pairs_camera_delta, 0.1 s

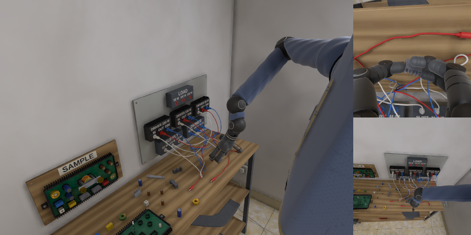R 234 229 1169, -21 74 64, -73 32 -61, 18, tips 0 -24 159, 15 5 158, -15 28 160. Base. Camera 750, -6 -91 -40

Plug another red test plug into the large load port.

position x=-6 y=-8 z=+24 rotation rx=+0.1 ry=-0.1 rz=+0.2 grip=-15 thumb thumb_x=+0 thumb_y=+4 thumb_z=-2 index index_x=+0 index_y=+0 index_z=+0 middle middle_x=+0 middle_y=-6 middle_z=-2 | base forward=+0 left=+0 turn_left=+0.0
